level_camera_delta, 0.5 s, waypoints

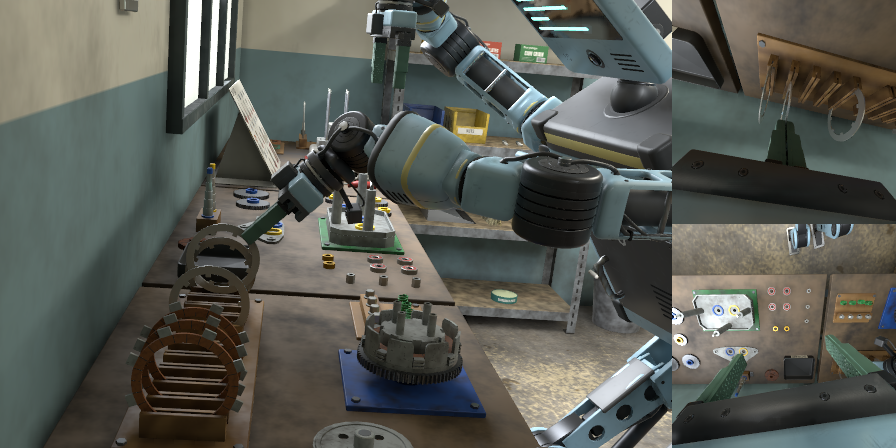R 101 72 1441, 0 100 0, 27 0 -96, 110. L -100 298 1119, -70 71 -2, 5 1 -100, 0. Base. Camera 434, 2 24 97, 100 -8 0

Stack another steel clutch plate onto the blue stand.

R500500500 L607449448555509488499
